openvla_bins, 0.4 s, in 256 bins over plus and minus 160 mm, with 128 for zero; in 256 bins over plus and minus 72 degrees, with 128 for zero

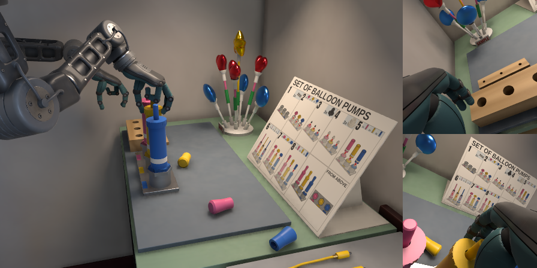R -135 -72 986, 2 91 41, 100 -1 -4, 45, tips 15 16 124, 24 76 126, 6 76 125, -10 42 56. L -323 -107 1281, 1 93 38, -90 17 -40, 61, tips 15 -9 125, 23 -84 126, 6 -85 126, -10 -40 66. Base. Camera 1285, -1 -92 -38

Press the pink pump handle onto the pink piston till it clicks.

128 128 128 128 138 132 79 128 128 128 128 128 128 128 128 128 128 128 128 128 128 128 128 128 128 161 128 128 128 128 128 128 128 128 128 128 128 128 128 128 128
